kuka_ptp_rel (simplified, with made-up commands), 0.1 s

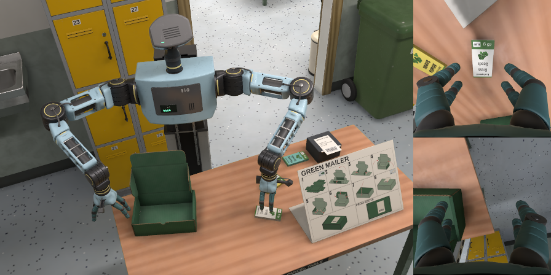R joints 100 64 -119 108 -92 70 -47, 445 -296 937, 0 0 -100, 1 -100 0, 112, tips 19 -66 131, 19 65 131, -19 66 131, -19 -66 131. L joints 98 72 -125 112 -98 64 24, 405 330 894, 0 0 -100, 96 -29 0, 75, tips 18 46 131, 19 -45 131, -19 -46 131, -19 45 131. Torso joints 763. Base. Camera 1525 137 2223, -76 -2 -65, 4 100 -8

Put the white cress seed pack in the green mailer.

R: PTP_REL {A1 -0.03, A2 0.02, A3 -0.02, A4 0.02, A5 -0.04, A6 -0.05, A7 0.02}
L: PTP_REL {A1 -3.05, A2 -0.89, A3 1.10, A4 -1.43, A5 -1.04, A6 -1.53, A7 0.22}
L: GRIP(67.3)
L: SET_thumb({thumb_x 0.0, thumb_y -5.7, thumb_z 0.0})
L: SET_index({index_x 0.0, index_y 8.2, index_z 0.0})
L: SET_middle({middle_x 0.0, middle_y 7.1, middle_z 0.0})
L: SET_ring({ring_x 0.0, ring_y -7.7, ring_z 0.0})
